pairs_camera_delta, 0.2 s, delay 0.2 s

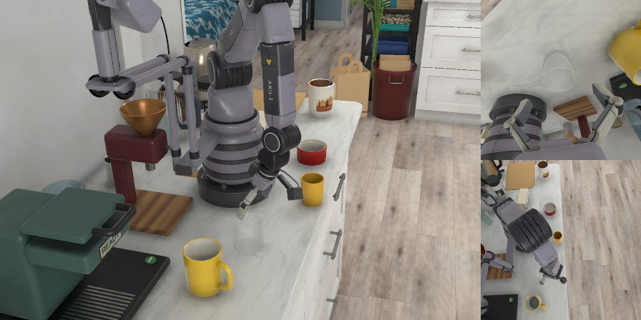R 27 103 1224, -27 74 62, -55 41 -73, 92. Camera 776, -4 -88 -46

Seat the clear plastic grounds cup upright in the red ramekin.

position x=-3 y=+4 z=+3 rotation rx=+0.0 ry=-0.1 rz=+0.2
